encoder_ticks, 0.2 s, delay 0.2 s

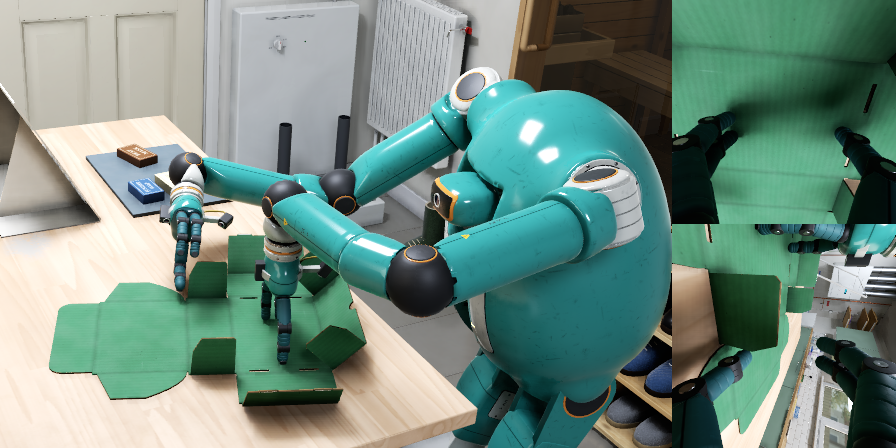R joints 55 16 10 60 79 -88 -82, 602 -74 73, 13 93 -33, -10 35 93, 70, tips 0 -44 144, 12 43 145, -12 43 145. L joints 84 39 -70 94 82 -88 -23, 464 61 17, 1 -2 -100, 6 100 -2, 109, tips 0 65 144, 12 -61 147, -12 -60 147. Torso joints 478. Base. Camera 761 1395 900, -25 -86 -44, -97 24 7
2669,2227,2157,2727,2945,1044,1120,70,0,-44,144,12,43,145,-12,43,145,3001,2496,1252,3113,2983,1052,1790,109,0,65,144,12,-61,147,-12,-60,147,478,0,0,2048

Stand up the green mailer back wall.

2622,2219,2172,2860,2970,1022,1199,70,0,-45,145,12,43,146,-12,43,146,2994,2487,1239,3109,2972,1056,1796,93,0,60,146,12,-61,147,-12,-60,147,477,0,0,2048
